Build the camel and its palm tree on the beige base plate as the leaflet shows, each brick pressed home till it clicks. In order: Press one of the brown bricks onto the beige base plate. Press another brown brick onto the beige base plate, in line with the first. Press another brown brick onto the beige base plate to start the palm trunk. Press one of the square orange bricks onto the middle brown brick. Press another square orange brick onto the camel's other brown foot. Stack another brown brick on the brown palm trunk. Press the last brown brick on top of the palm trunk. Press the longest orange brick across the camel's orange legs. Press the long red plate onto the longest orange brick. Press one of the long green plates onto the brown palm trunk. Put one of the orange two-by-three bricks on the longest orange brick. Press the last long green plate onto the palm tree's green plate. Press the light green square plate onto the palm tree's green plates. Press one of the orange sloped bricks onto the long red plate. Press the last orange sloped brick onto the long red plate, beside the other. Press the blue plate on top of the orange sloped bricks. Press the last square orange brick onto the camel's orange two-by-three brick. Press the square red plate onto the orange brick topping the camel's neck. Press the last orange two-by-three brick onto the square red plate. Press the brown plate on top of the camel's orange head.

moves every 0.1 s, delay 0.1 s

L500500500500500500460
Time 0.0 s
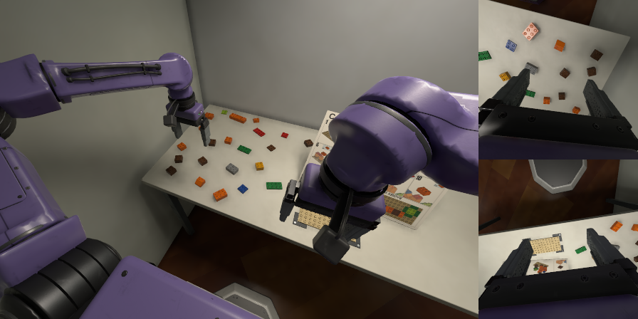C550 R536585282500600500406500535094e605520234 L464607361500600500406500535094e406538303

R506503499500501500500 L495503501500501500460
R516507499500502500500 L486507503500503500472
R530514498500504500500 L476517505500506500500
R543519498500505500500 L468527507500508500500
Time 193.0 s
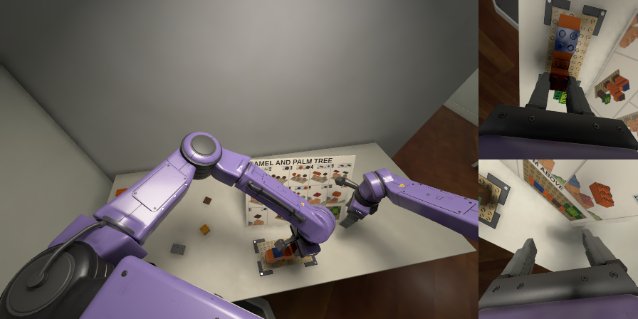C550 R605669323501600500557500582080e623570254 L552670295500600500482500598031e480582322

L500501500
L500500500
hold
hold
L500500500500500500518
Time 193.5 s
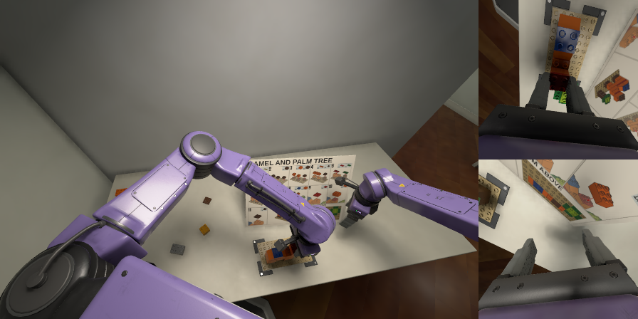C550 R605669323500600499557500582080e623570254 L551670295500600500482500598031e479582322

hold
hold
hold
L499498500
L499488500e497495502
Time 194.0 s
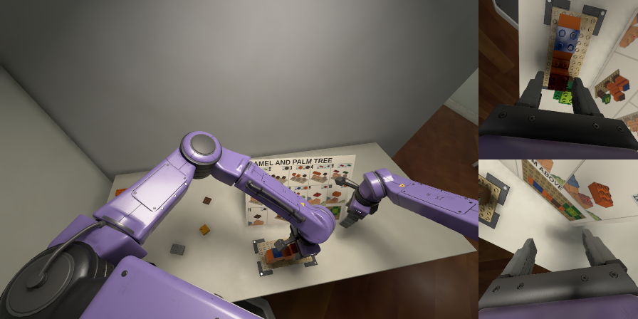C550 R605669323500600499557500582080e623570254 L551670295500600500482500598049e479582322

L497478501e493489504
L485474506500496500500e482483509
L468479511500492500500e468482514
L450488518500488500500e452484517
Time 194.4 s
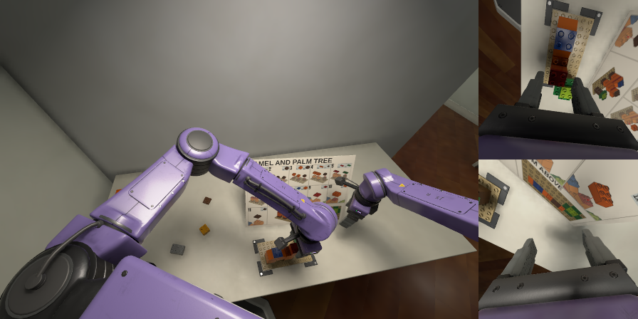C550 R605669323500600500557500582080e623570254 L549664296500600500480500598049e474578324

L438496522500485500500e441485517
L431502524500484501500e434490514
L429505525500483501500
L429507524499483501500
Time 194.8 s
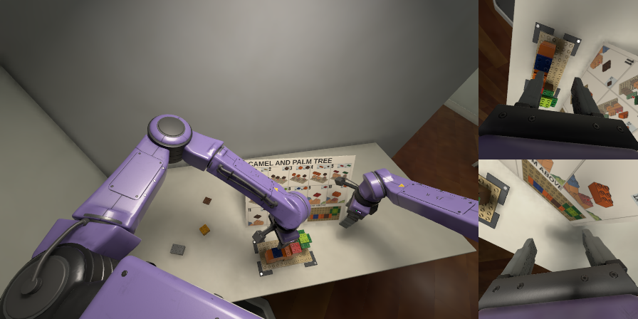C550 R605669323500600500557500582080e623571254 L529663302501600501465500594049e454574329

L430506525500483501500e427494498
L430507524500483501500e426498492
L429507525500483501500e425501485
L429508525500483501500e424503478
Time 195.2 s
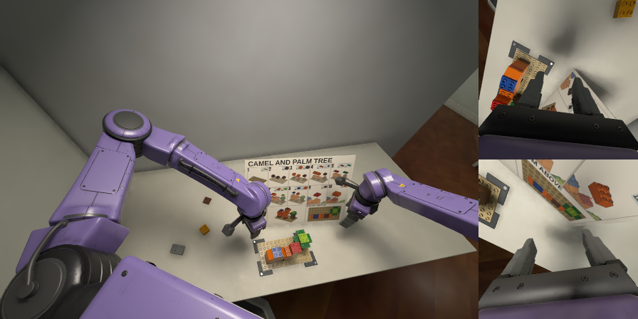C550 R605669323500600499557500582080e623570254 L506664310500600500447500585049e430572327

L429508525500483501500
L429509524500483501500
L429509524500483501500
L429509524500483500500
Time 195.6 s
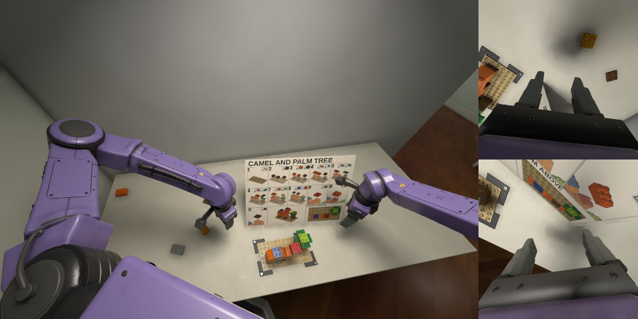C550 R605669323500600499557500582080e623570253 L484666319500600500432500573049e406573317

L430509525500483500500
L429510525500482501500
L429510525500482501500
L429510524500483501500
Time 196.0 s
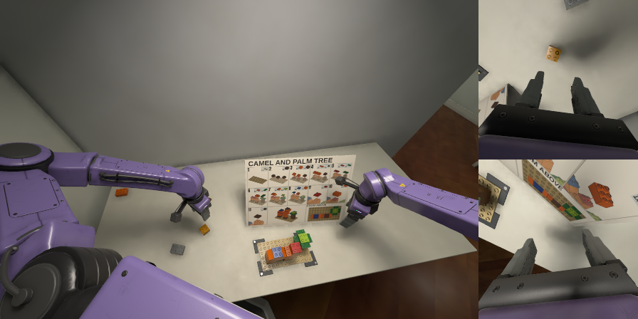C550 R605668323500600499557500582080e623570253 L464669326501600500421501561049e392575304

L429511524500483501500
L429511524500483501500
L428511524500483501500e484508464
L429511525500483501500e489504472
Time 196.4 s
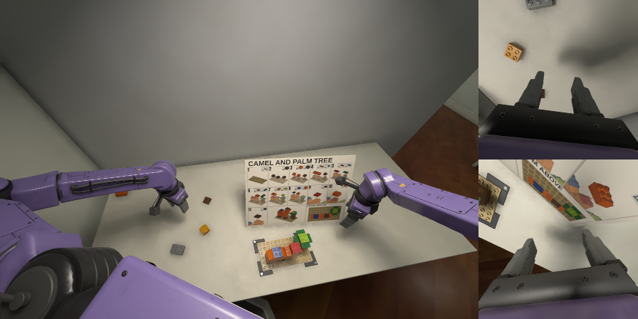C550 R605669323500600499557500582080e623570254 L438672335501600500409501542049e380581284

L429511525500483501500e493503479
L430511525500483501500
L430511525500483501500
L430511524500483501500
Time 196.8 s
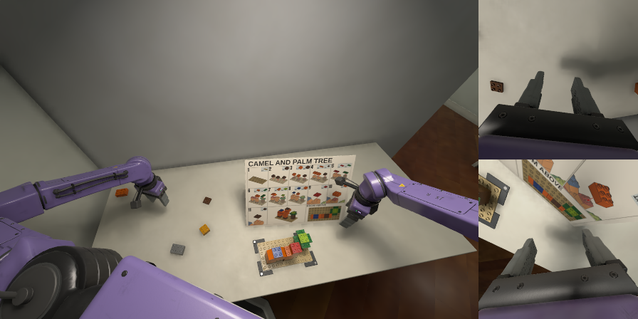C550 R605669323500600500557500582080e623570254 L415676343501600500403501524049e378582278

L430512524500483501500
L431512525501483501500
L431513525501484501500
L431513524501484500500
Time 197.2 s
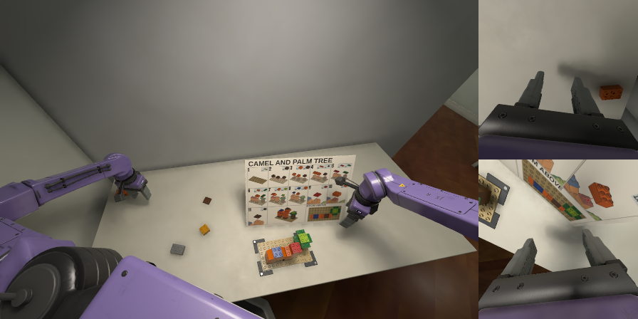C550 R605669323500600500557500582080e623570254 L395680350500600499400500507049e379582280

L432514523500484500500
L439513521500485501500
L448513519501487501500
L464513515501491501500
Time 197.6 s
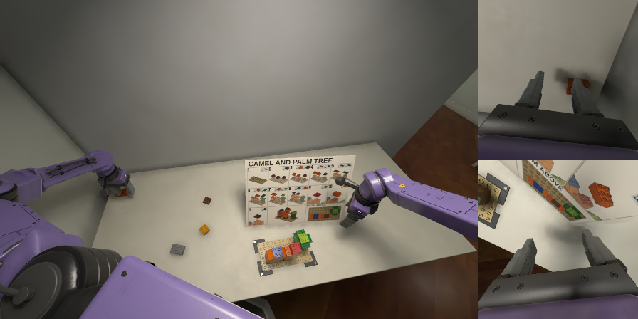C550 R605669323501600500557500582080e623570254 L373684357501600499401501488049e383580290

L478514510501495501500
L490510505
hold
hold
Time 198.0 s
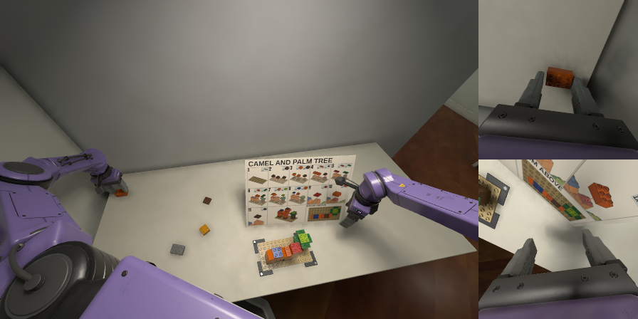C550 R605669323500600500557500582080e623570253 L363689361500600500402500480049e389582300

hold
hold
hold
L500500500500500500516
hold
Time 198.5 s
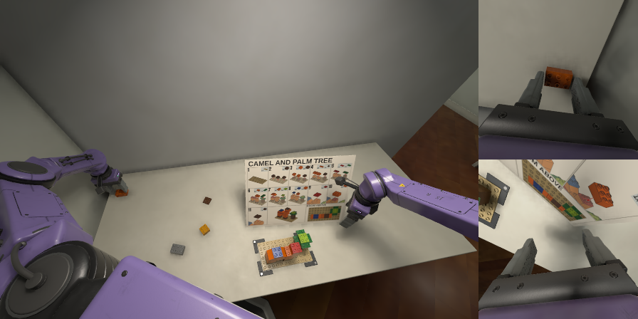C550 R605669323500600499557500582080e623570254 L363689361500600500402500480049e389582300

L500500500
hold
L500503501
L499508502
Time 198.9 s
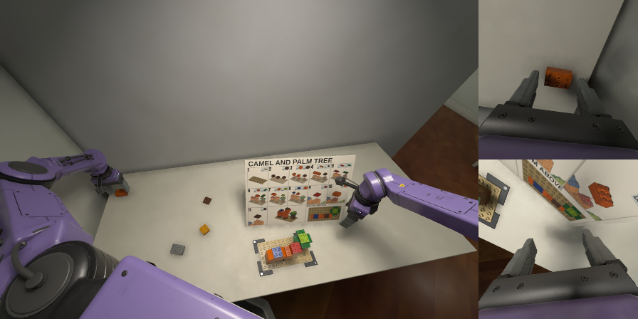C550 R605669323500600499557500582080e623570254 L363689361500600500402500480065e390583300

L499512502
L500514502
L500512501
hold
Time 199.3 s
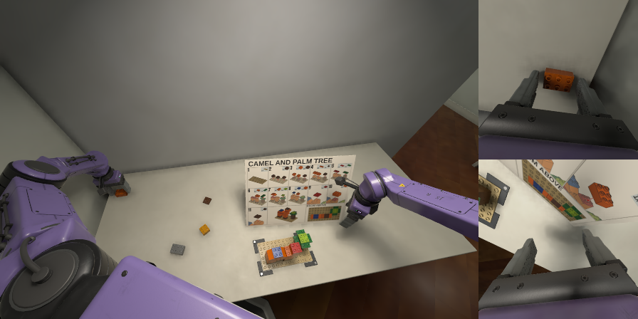C550 R605669323500600499557500582080e623570253 L363693362500600500402500480065e392586303

hold
hold
L501500500
hold
hold
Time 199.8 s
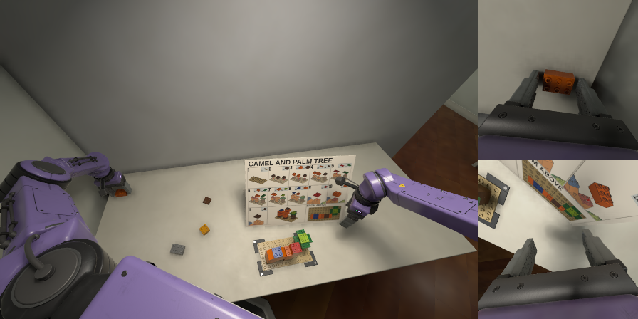C550 R605669323500600499557500582080e623570254 L362694362500600500402500480065e393586304

hold
L500500500500500500460
L500500500500500500460
L500500500500500500460
L500500500500500500490
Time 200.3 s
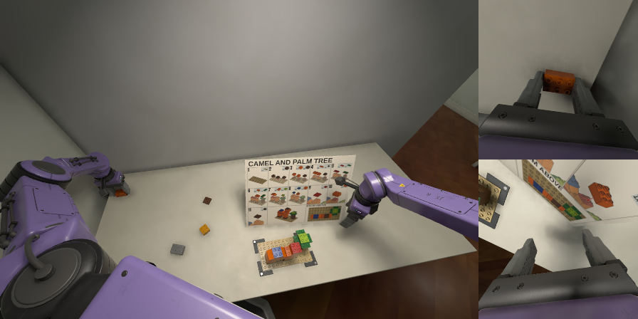C550 R605669323500600499557500582080e623570254 L362694362500600500402500480047e393586304

L503495499500500500490
L510488498500500500490
L523483496
L539482493
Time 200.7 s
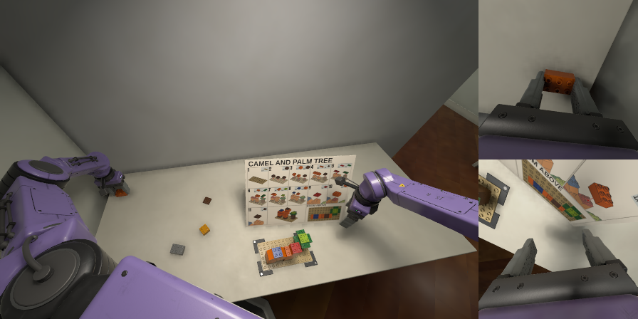C550 R605669323500600499557500582080e623570253 L364692361500600500402500480046e390583301

L553483490
L564484488
L569484488
L571485487
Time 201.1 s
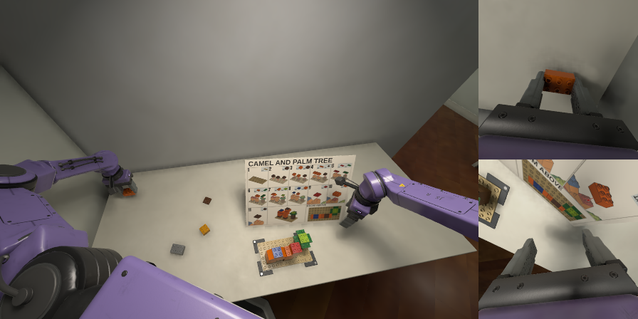C550 R605669323500600499557500582080e623570254 L378687359500600500402500480046e385579294

L571485486
L571486484
L571486484
L571487483
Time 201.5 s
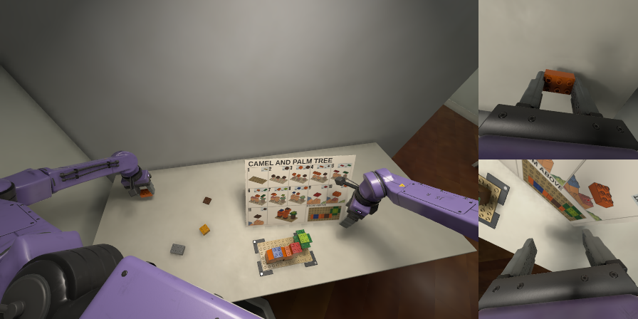C550 R605669323500600499557500582080e623570254 L405682354500600500402500480046e382580288

L571488482
L570488481e511491519
L570489479e513490524
L570488479e517489528
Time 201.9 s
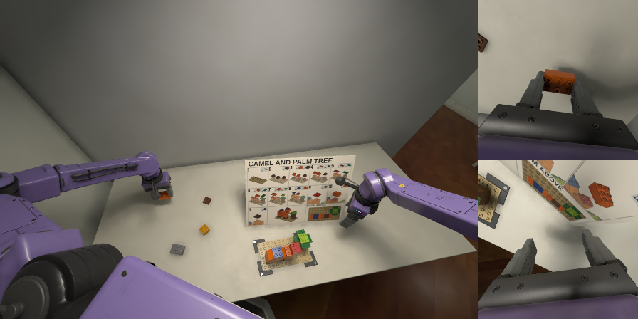C550 R605669323501600499557500582080e623570254 L425678349499600500402499480046e384578292

L570489478e522487533
L570489478e529485537
L570490476499501499500e534485539
L570489476e539486539
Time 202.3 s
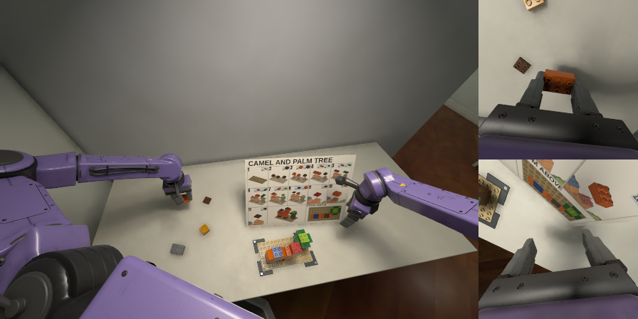C550 R605668323501600500557500582080e623570254 L451674341499600500402499480046e393572305

L569489475e543486538
L568489474e550488537
L569490473e554488535
L568490472e559488532
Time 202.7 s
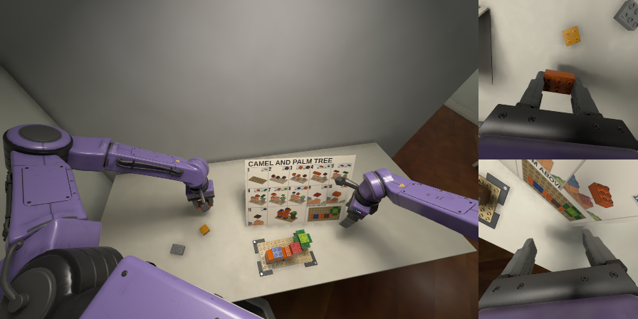C550 R605669323501600500557500582080e623570254 L473671333499600500402499481046e409568318

L568490472e560491527
L568490471e563492523
L568491470e565496518
L567491469e565497514
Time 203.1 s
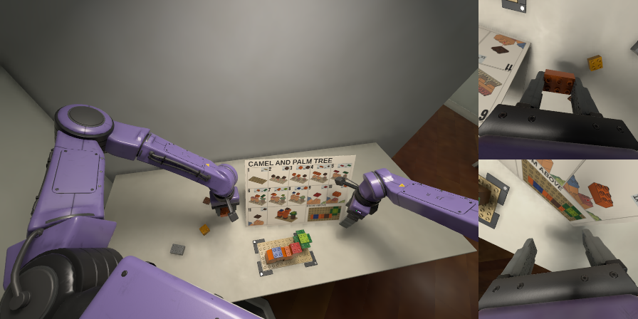C550 R605669323500600499557500582080e623570253 L496667324499600500402499481046e429565326

L567491469e567497508
L567491468500501499500e567498503
L567492468e567500498
L566492467e564503494
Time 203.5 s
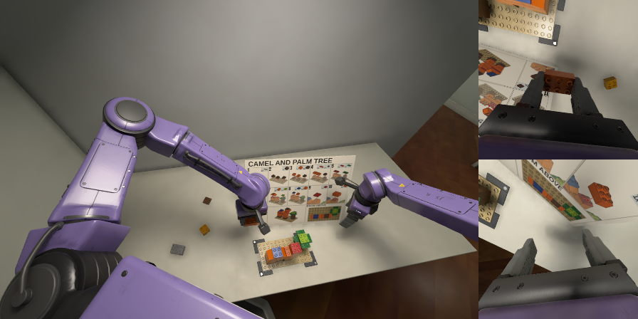C550 R605669323500600499557500582080e623570253 L518665314499600500402499481046e452564328

L565493466e562505490
L565494465e562506485
L561495467e558508482
L554498471e550508481
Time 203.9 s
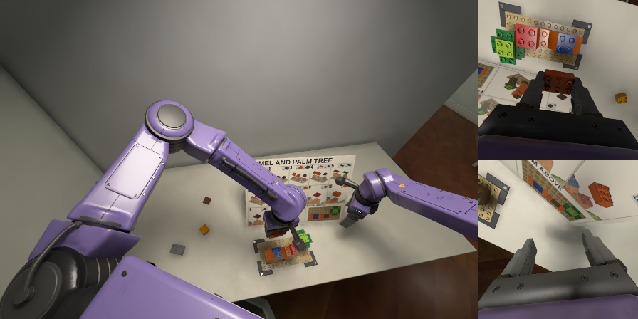C550 R605669323500600499557500582080e623570254 L536663304499600500402499482046e468565326

L541502477e537509484
L527507486e524511489
L514509493e513509494
hold
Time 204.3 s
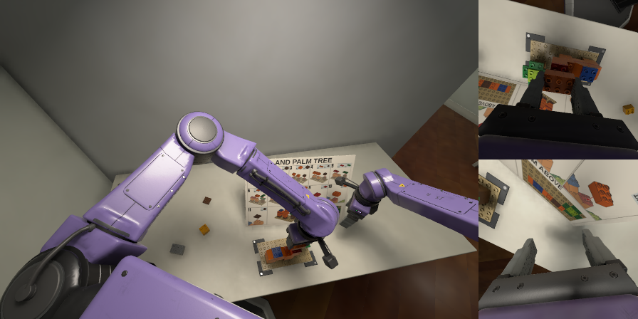C550 R605669323500600500557500582080e623570254 L552664295499600500402499482046e483569320

hold
hold
hold
L500502501
L500504501
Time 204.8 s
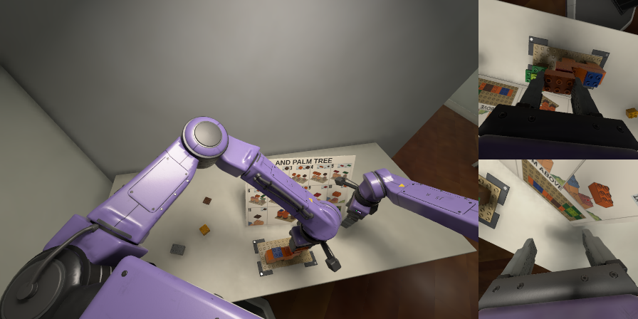C550 R605669323500600500557500582080e623570254 L553665295500600500402500482046e484570320

L500506501
L500507500
L500509500
L500511500
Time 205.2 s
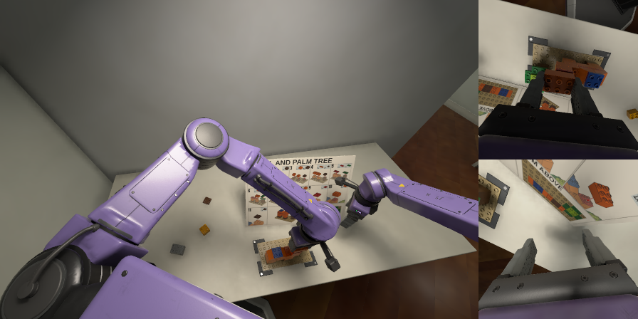C550 R605669323500600500557500582080e623570254 L553667295500600500402500482046e484571319

L500511500
hold
L500505501
L500502501
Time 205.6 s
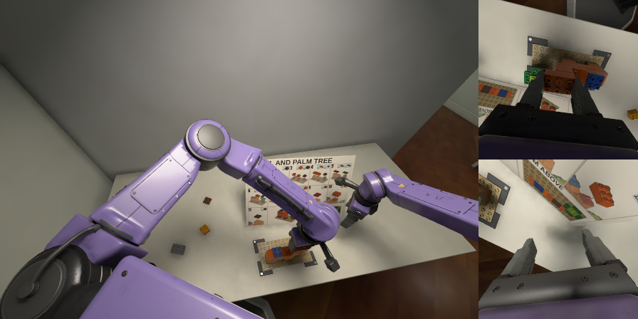C550 R605669323501600500557500582080e623571254 L554667295500600500402500482046e485571319

L500501501
hold
hold
L500501500500500500518
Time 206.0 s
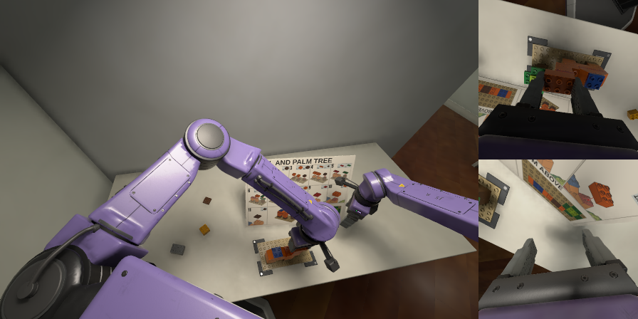C550 R605669323500600500557500582080e623570254 L553667295500600500402500482046e484571319

hold
hold
hold
L500497500
L500488500e496496502
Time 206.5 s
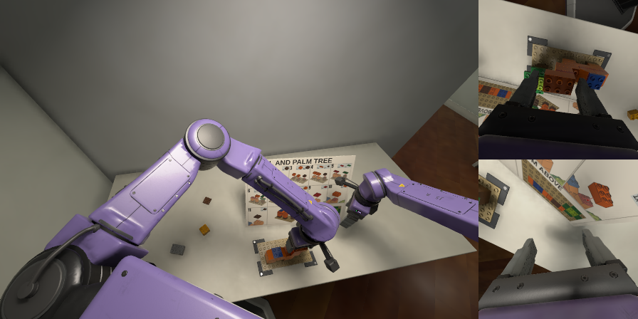C550 R605669323500600499557500582080e623570254 L553668295500600500402500482064e485571319

L498477501e492487503
L488472503500502500500e483482507
L474473506500504500500e473479511
L457485511500506500500e460484516
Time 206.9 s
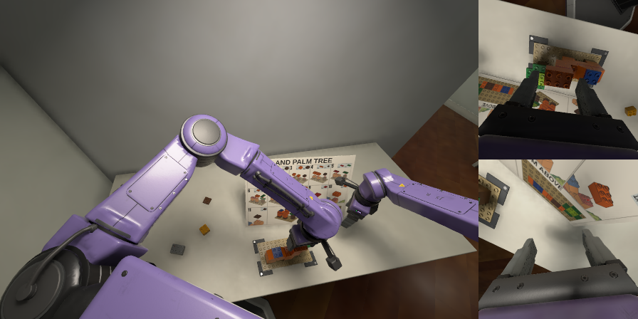C550 R605669323500600499557500582080e623570254 L552662295500600500402500482064e482568320

L443498516500508500500e451490518
L435509521500509500500e444498518
L432514523500510501500e439501516
L433516526500510501500e437504512
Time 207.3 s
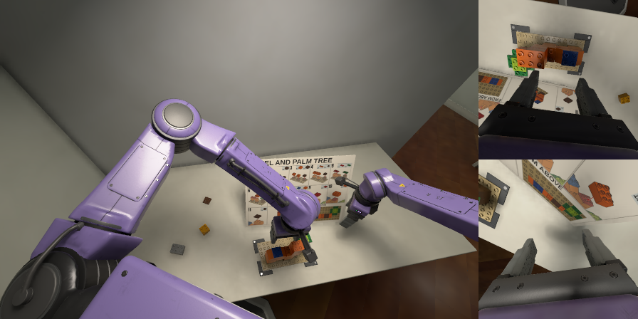C550 R605669323500600500557500582080e623570254 L534659301501600500400501492064e462563327

L434518528500510501500e435506508
L436518531500510501500e436508503
L437520533500510501500e435509499
L439521535500510501500e438512494
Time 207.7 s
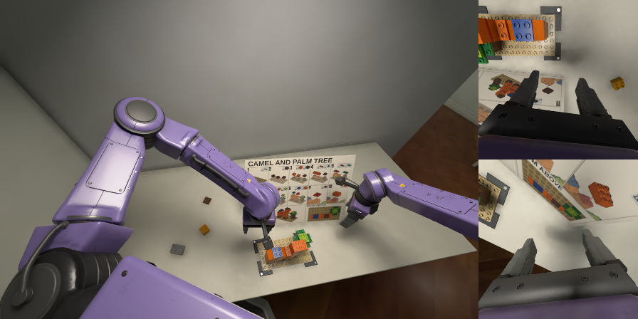C550 R605669323500600500557500582080e623570254 L513665310501600500400501503064e441566329

L441521538500510501500e440513490
L443521540500510501500
L445521543500510501500
L447523545500510500500
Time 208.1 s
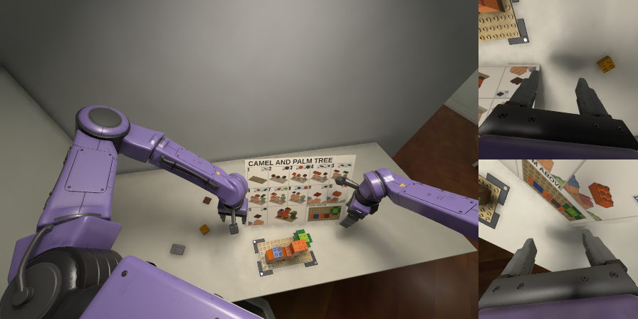C550 R605668323500600500557500582080e623570253 L493671323500600500401500515064e422569325

L449523547500510500500e464512485
L451524549500510500500e472515487
L454525549501509501500e479515490
L460524545501508501500
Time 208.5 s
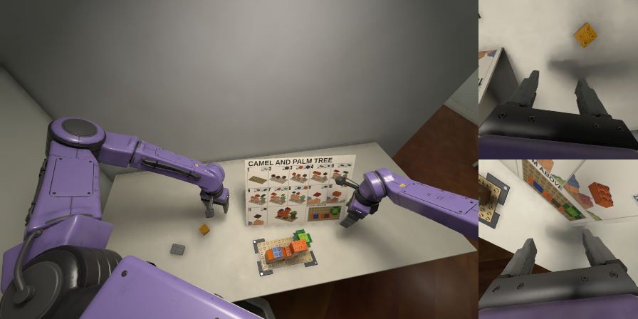C550 R605669323500600500557500582080e623570254 L477679338501600499403501526064e412574320

L468522538501507501500
L479520527500505500500
L488517516
L495512507
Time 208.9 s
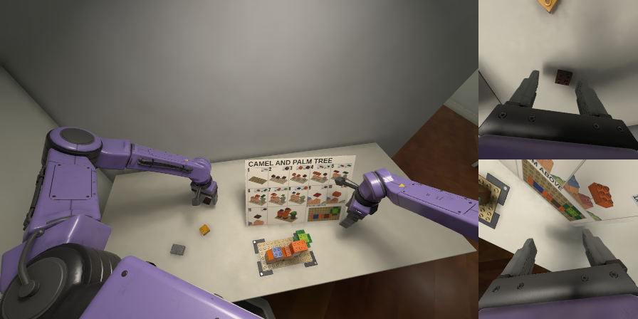C550 R605669323500600500557500582080e623570254 L467686349500600500406500533064e411577319

L498506503
hold
hold
hold
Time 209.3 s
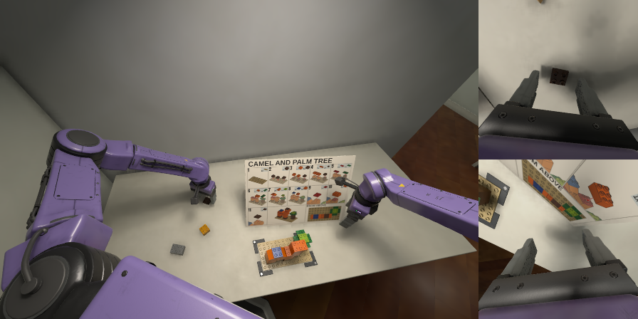C550 R605669323500600500557500582080e623570254 L465690351500600499406500534064e411579320

L500508502501501500484
L499515503501502500500
L499519503
L500516502
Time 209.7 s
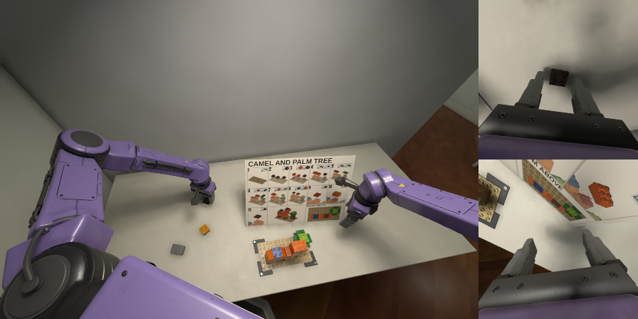C550 R605669323500600500557500582080e623570254 L465692352500600500406500535048e412579321

L500510501
hold
hold
hold
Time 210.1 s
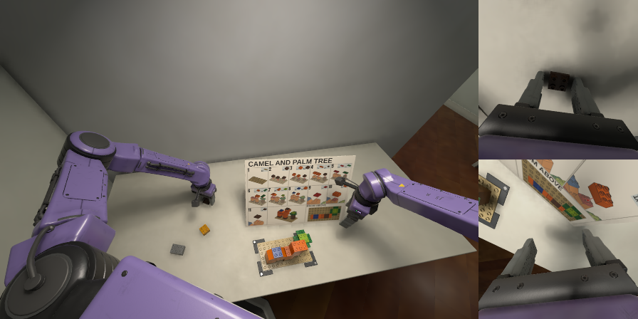C550 R605669323500600500557500582080e623570254 L465696352500600500406500535048e414581322

L500500500500500500460
L500500500500500500460
L500500500500500500460
L500500500500500500490
L500499499500500500490
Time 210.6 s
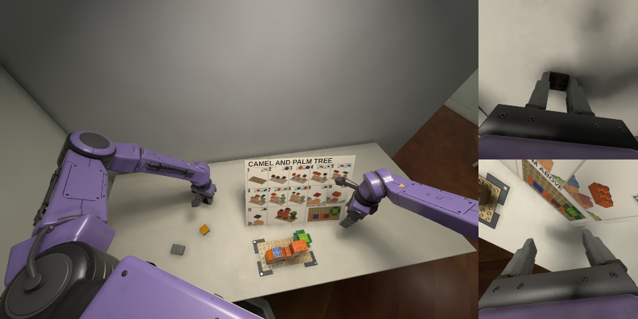C550 R605669323500600499557500582080e623570254 L465696352500600500406500535031e414581321

L503491498500501500490
L507481495500503500500e493493497
L518472488500506500500
L529468480500510500500
L540468473500513500500
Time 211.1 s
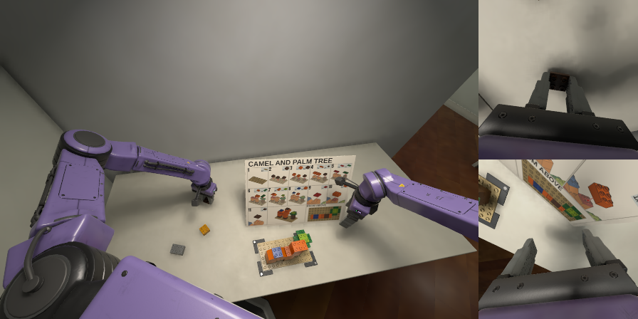C550 R605669323500600499557500582080e623570253 L469690350500600500408500539031e413578321

L547468468499516500500e516486508
L551470466499517500500e522487510
L552471465499518500500e527489511
L552474464500518500500e533489512
